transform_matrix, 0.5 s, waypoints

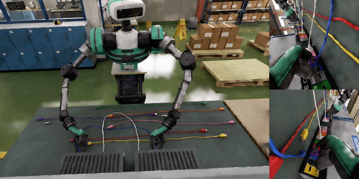R 603 -284 41, 81 1 -59, 0 100 1, 12, tips 15 27 124, 15 66 126, 6 43 74, -10 40 66, -21 39 59. L 630 148 45, 78 -3 -62, 7 100 3, 3, tips 19 -36 123, 16 -62 125, 7 -45 62, -10 -43 56, -22 -42 51. Base. Camera 1079 38 795, -81 0 -59, 2 100 -3
right matrix: -0.593 -0.002 0.805 0.603 0.007 1.000 0.007 -0.284 -0.805 0.010 -0.593 0.041; gripper: 0.012; thumb: 0.015 0.027 0.124; index: 0.015 0.066 0.126; middle: 0.006 0.043 0.074; ring: -0.010 0.040 0.066; little: -0.021 0.039 0.059
left matrix: -0.619 0.065 0.783 0.630 0.063 0.997 -0.033 0.148 -0.783 0.029 -0.622 0.045; gripper: 0.003; thumb: 0.019 -0.036 0.123; index: 0.016 -0.062 0.125; middle: 0.007 -0.045 0.062; ring: -0.010 -0.043 0.056; little: -0.022 -0.042 0.051
base: 0.000 0.000 0.000

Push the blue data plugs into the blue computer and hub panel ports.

right matrix: -0.594 -0.002 0.805 0.604 0.007 1.000 0.008 -0.284 -0.805 0.010 -0.594 0.041; thumb: 0.015 0.028 0.125; index: 0.016 0.066 0.126
left matrix: -0.618 0.063 0.783 0.630 0.060 0.998 -0.032 0.148 -0.784 0.027 -0.621 0.043; gripper: 0.008; thumb: 0.019 -0.032 0.124; index: 0.015 -0.065 0.125; ring: -0.010 -0.042 0.056; little: -0.021 -0.041 0.051
